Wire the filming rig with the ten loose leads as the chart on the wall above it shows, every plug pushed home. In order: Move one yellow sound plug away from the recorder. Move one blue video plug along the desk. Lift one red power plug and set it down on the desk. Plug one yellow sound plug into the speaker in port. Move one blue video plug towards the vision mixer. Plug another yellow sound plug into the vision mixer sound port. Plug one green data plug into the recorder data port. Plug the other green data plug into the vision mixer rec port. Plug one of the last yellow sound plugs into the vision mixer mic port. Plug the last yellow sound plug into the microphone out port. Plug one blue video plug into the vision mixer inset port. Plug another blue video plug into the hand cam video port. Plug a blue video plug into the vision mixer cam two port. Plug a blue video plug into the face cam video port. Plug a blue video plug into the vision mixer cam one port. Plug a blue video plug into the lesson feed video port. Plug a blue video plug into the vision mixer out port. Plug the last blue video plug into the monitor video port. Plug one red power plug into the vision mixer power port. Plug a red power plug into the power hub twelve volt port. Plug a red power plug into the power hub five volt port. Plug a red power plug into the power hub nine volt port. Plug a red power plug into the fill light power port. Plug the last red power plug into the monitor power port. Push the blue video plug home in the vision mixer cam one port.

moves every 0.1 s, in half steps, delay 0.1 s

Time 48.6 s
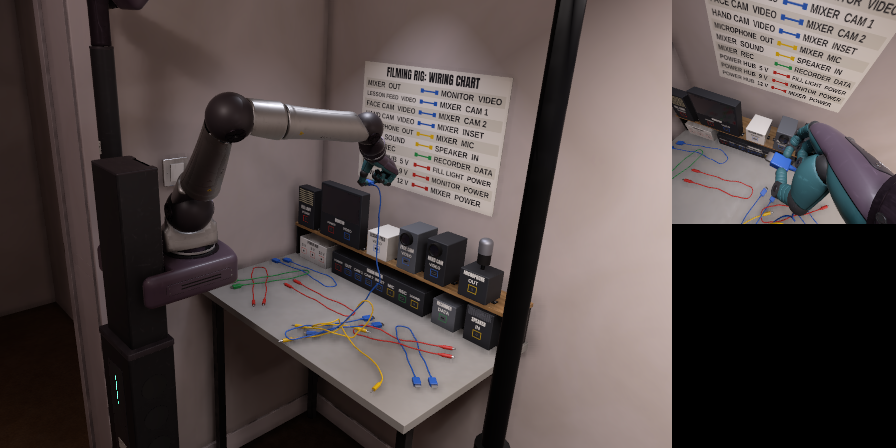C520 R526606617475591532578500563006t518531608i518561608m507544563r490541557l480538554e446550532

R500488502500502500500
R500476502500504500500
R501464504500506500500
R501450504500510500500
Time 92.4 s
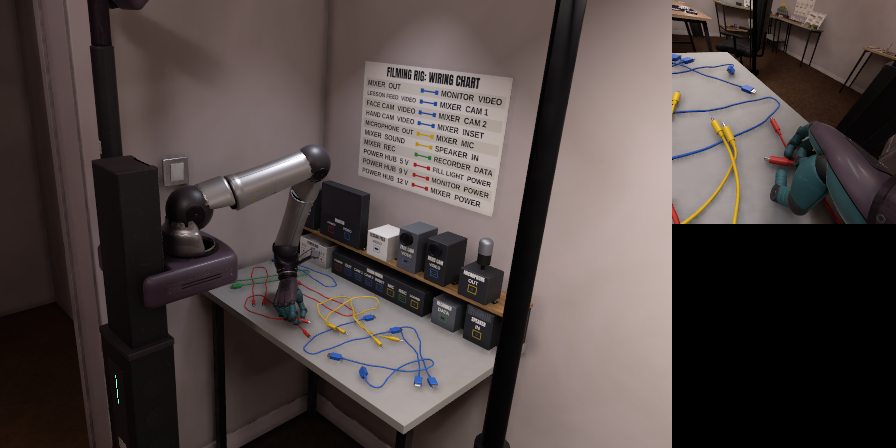C520 R483716621539591488472500404011t518529607i517565608m506544571r490540563l479539558e487593620

Rt500501500m500500502r500500502
Ri500499500
hold
Rr500500501
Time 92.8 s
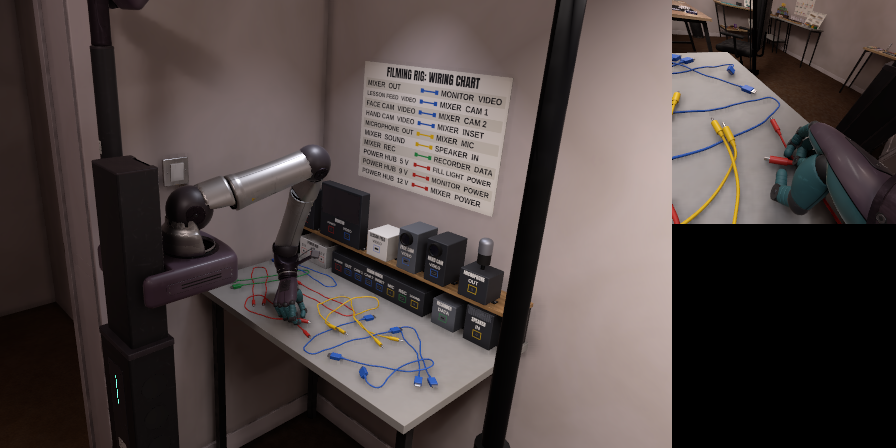C520 R483716621539591488472500404009t518530607i517565608m506544574r490540565l478539560e487593620

hold
R500496498t500499500i500501500
R500492498
R503482497500502500500
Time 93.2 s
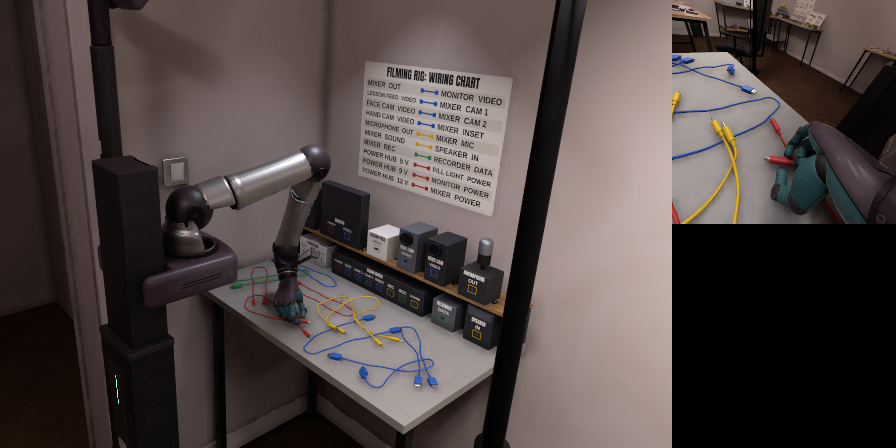C520 R483716621539591488472500404010t518529607i518565608m506544574r490540566l478539560e487593620

R510468494500504500500t500499500
R529452488500512500500
R558436481500524500500
R592434468500540500500
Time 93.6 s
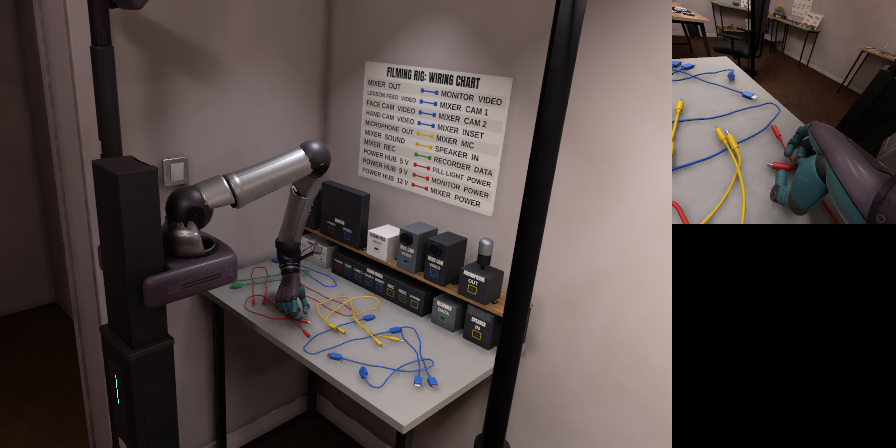C520 R485711621539591487469500405011t518528607i518565608m506544574r490540566l478539560e487589618

R627440458500554500500
R652456447502564500500e533500403
R670476441502572500500e539532411
R672494440500574498500e542564428
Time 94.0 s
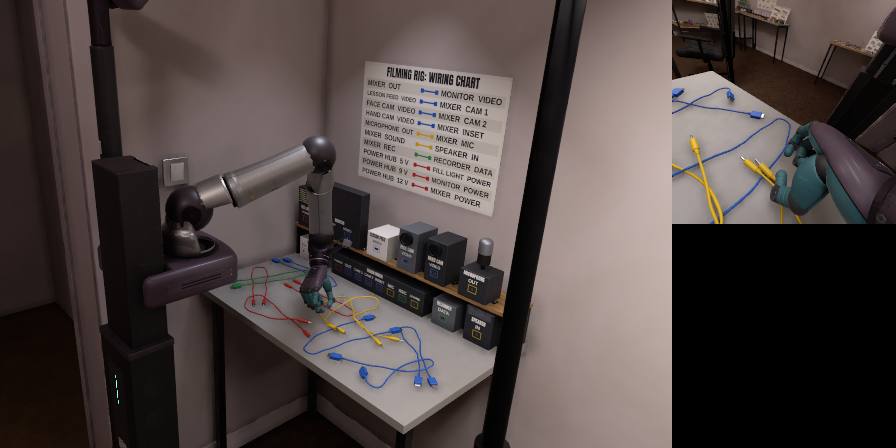C520 R504702614533591477444500417011t518528607i518566608m506544574r490540566l478539560e490583605

R666508440500570498500e539584449
R644514447500560498500
R610514460500546498500
R572512472500530498500
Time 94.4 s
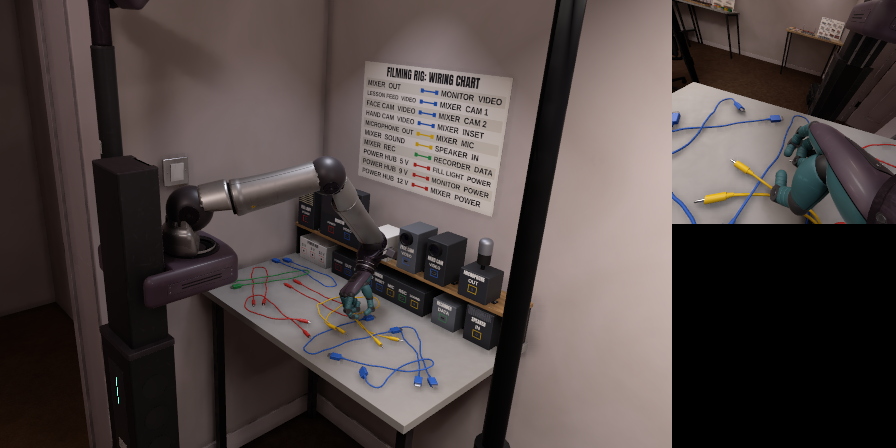C520 R529703605523591467418500443011t518528607i518566608m506544574r490540566l478539560e496594595

R539508484500516498500
hold
hold
hold
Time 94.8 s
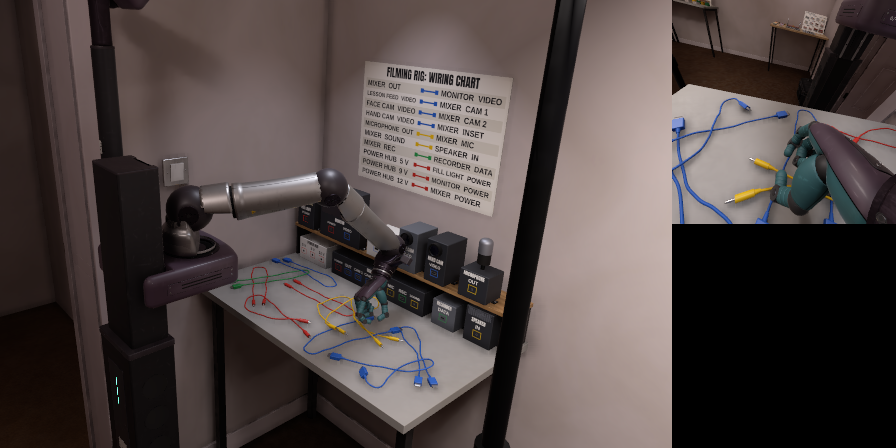C520 R536704603520591464412500452011t518528607i518566608m506544574r490540566l478539560e498602594

R500498500500500500500
hold
R498498500
R499500496t500501500i500499500
R503504486502500500500
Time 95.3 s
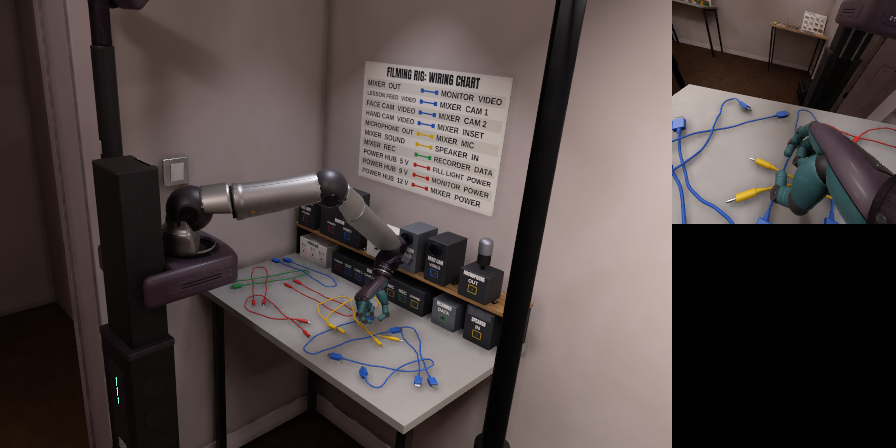C520 R536704603520591464412500452011t518528607i518565608m506544574r490540566l478539560e498602594

R511512472505500503500
R519522453509500504500
R525530436513502507500
R529536429515502508500
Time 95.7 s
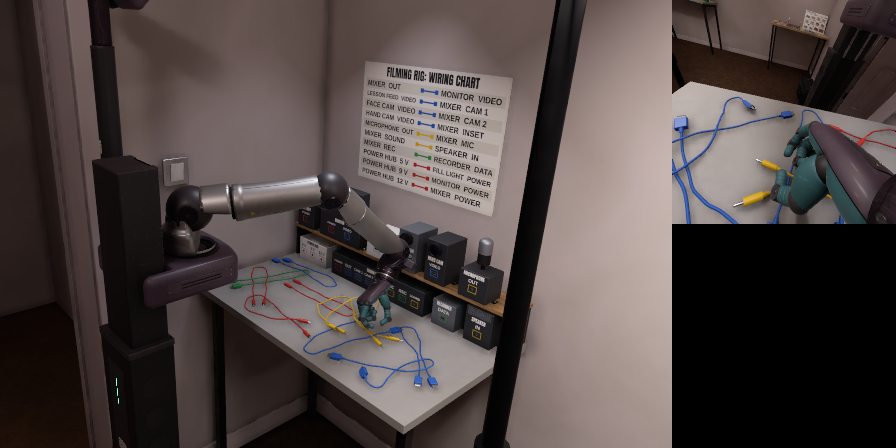C520 R538707598518593467412500452010t518529607i518565608m506544574r490540566l478539560e498603591

R528538433513502507500
R520540449509500504500
R509536471
R497528495500500500500
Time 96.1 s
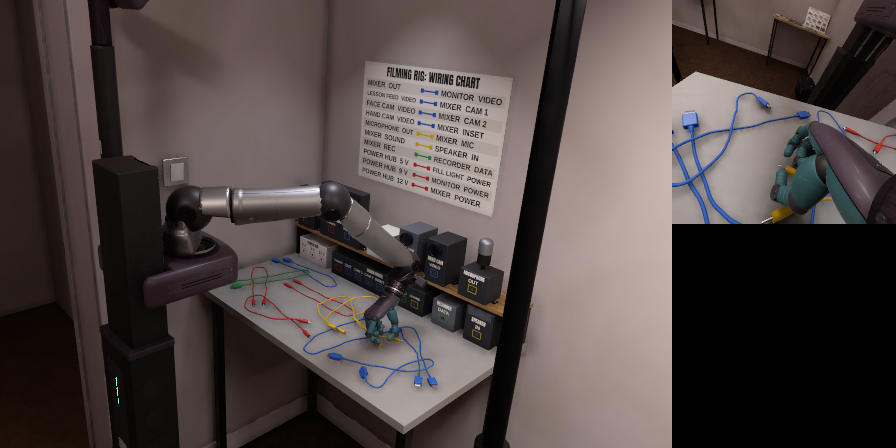C520 R542713589514595473412500453010t518529607i518565608m506544574r490540566l478539560e499608584

R489518514495500497500
R483510529491500494500
R480504534487500493500
R479502536487500493500
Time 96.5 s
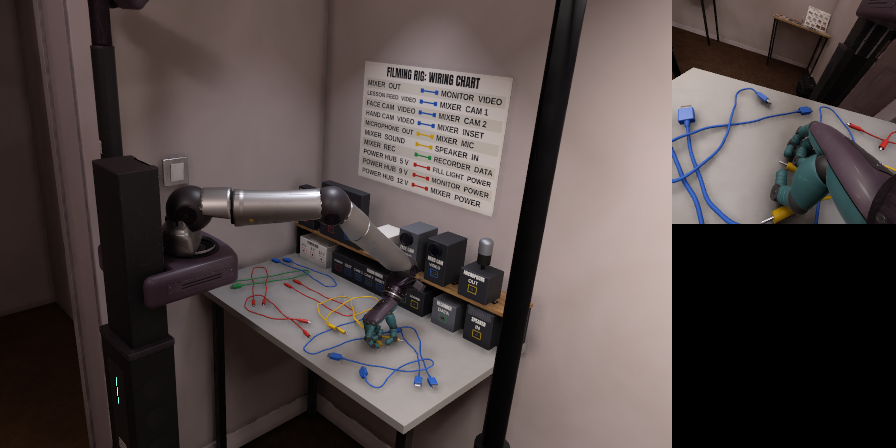C520 R541716591516594471412500453010t518529607i518565608m506544574r490540566l478539560e500611586

R481500530489500493500
R484500523491500496500
R488500516495500497500
hold
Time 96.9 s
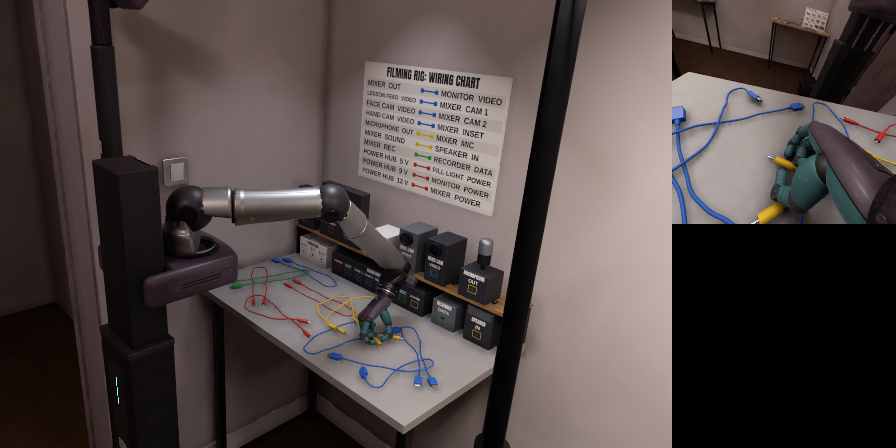C520 R538716595519592465412500453010t518529607i518565608m506544574r490540566l478539560e499612591

hold
R498498500
hold
hold
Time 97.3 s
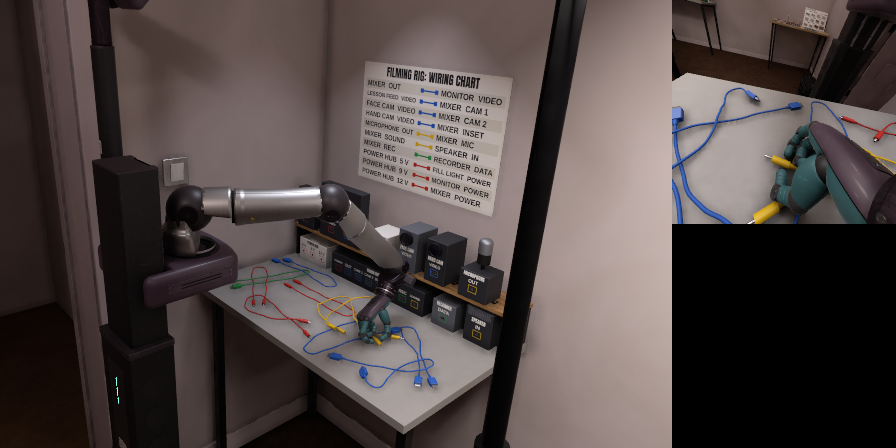C520 R538716596519591464412500453010t518529607i518565608m506544574r490540566l478539560e499612592

Rt500504500i501495500
hold
Ri501494500
Rt500502500i500494500
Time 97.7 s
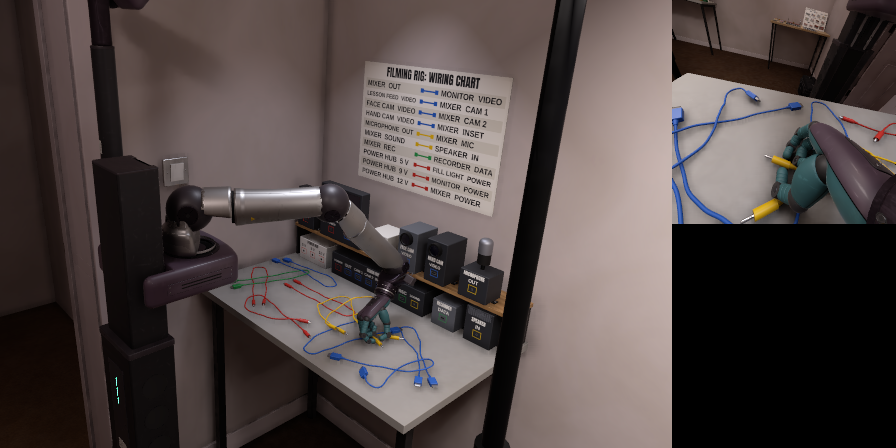C520 R538716596519591464412500453005t518533607i518561608m506544574r490540566l478539560e499611592

Rt500502500i500495500
Rt500502500i500494500
Rt500503499i500499499
R498500500t501507495i502491494m500500499r500500499l501500499
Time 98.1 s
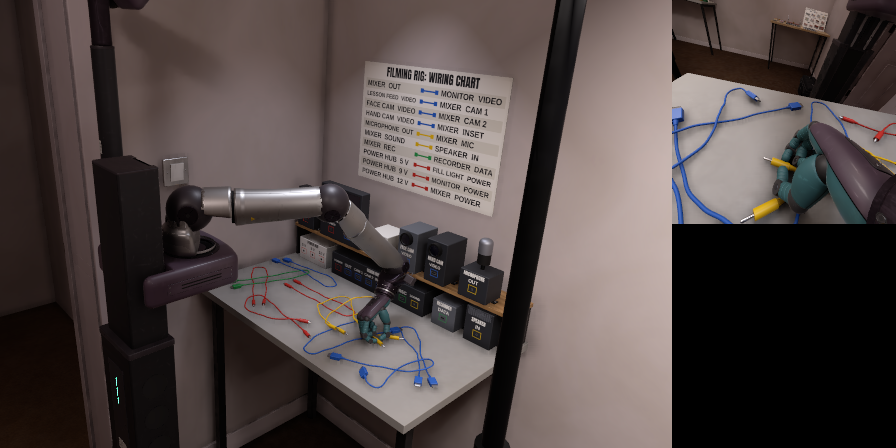C520 R538716596519591464412500453000t518534607i518556609m506544574r490540566l478539560e499611592

R498502500t502517489i504483487m500500497r500500497l501500497
R498504500t504524483i506477481
R498504500t503521486i505480484m500500497r500500497
R498504500t502518489i504482488m500500497r500500497l501501497
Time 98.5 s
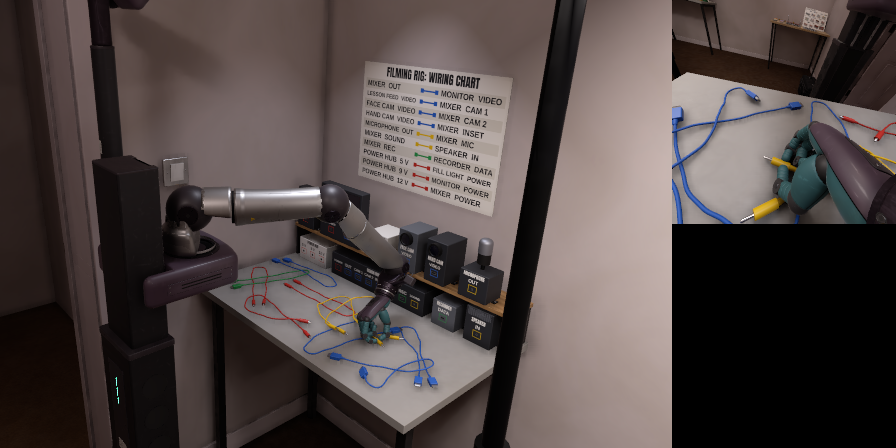C520 R538717596519591464412500453000t518535606i519555608m506544571r490540563l479539557e499612592

R498506500t501513492i503486491m500500497
R498504500t501513493i503486492m500500497r500500497
R498502500t501516491i503483489m500500497r500501497l500500498
Rt502518489i504481487m500500497l500500498
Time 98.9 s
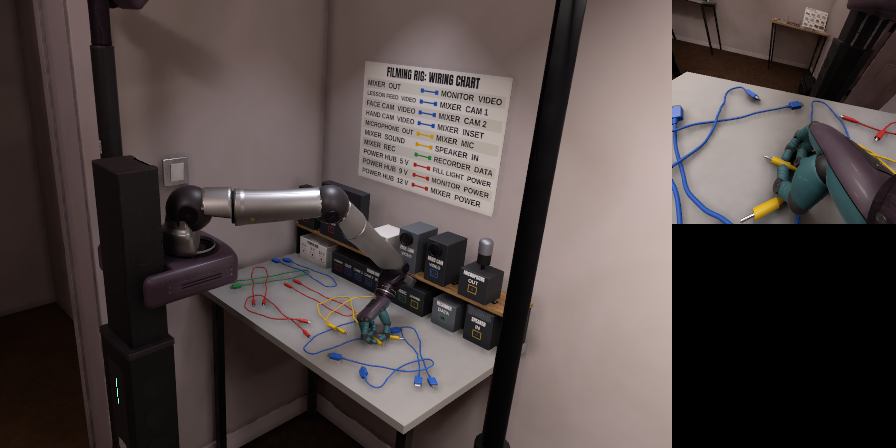C520 R538717596519591464412500453000t518536606i519555608m506544567r490540560l479540554e499612592

Rt502521486i505479484m500500497r500501497l500500498
R498502500t503524484i505477482m500500497l500501498
Rt503526481i506475479m500501498r500501498
R498504500t504527480i507474477
